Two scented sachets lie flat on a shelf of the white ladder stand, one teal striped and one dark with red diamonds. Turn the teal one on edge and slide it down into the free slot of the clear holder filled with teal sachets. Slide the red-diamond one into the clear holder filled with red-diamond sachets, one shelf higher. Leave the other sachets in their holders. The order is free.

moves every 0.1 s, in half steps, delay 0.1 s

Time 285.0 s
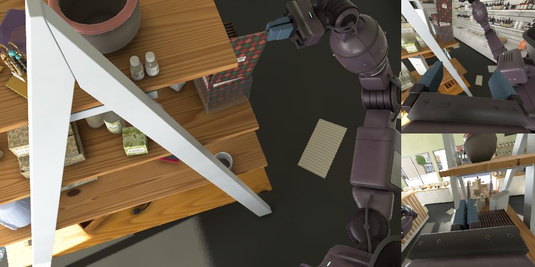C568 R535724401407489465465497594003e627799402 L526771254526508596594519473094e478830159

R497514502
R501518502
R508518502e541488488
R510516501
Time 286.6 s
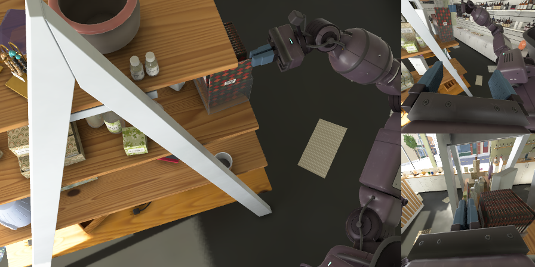C568 R528749398406505466465493593003e643792395 L526771254526508596594519473094e479830159

R498528501
R498528501
R498526501
R498524501
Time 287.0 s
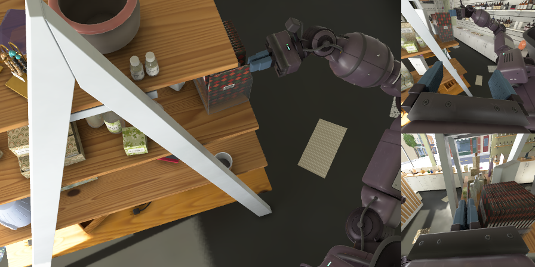C568 R528755398406505465465492593003e647789393 L526771254527508596594519473094e479830159

R498514501
hold
hold
R498502501500500500510
hold
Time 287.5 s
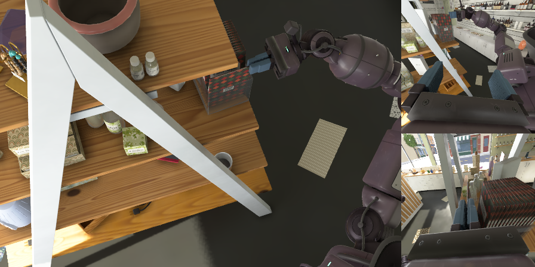C568 R528758398406505465465492593003e648789392 L526771254526508596594519473094e479830159

hold
hold
hold
R502498499
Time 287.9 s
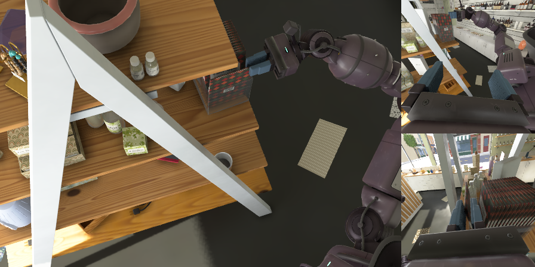C568 R527758399406505465465492593013e648789392 L526771254526508596594519473094e479830159

R511498503
R529500511
R548498516
R557494516
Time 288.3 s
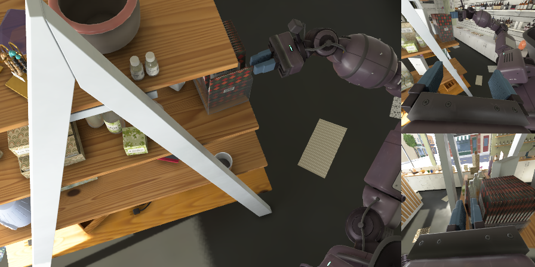C568 R532758400406505465465492593013e651788391 L526771254526508596594519473094e479830159

R561480514
R563460510
R573442507
R580432503
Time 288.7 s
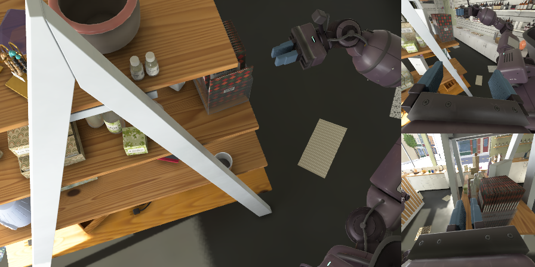C568 R545752403406505465465492593013e659785385 L526771254527508596594519472094e479830159

R580432503
R574436504
R562446504
R545462502
